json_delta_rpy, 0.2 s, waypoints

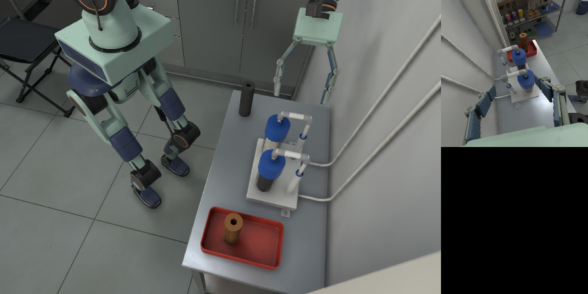R 572 112 227, 30 -65 -70, -92 -38 -4, 100. Base. Camera 691 -380 709, -31 44 -84, 79 61 2

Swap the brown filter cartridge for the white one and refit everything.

{"arm": {"position": {"x": 1.4, "y": 0.3, "z": 19.9}, "rotation": {"roll": 8.6, "pitch": -0.2, "yaw": -5.4}}, "base": {"forward": -0.2, "left": 0.1, "turn_left": 0.0}}
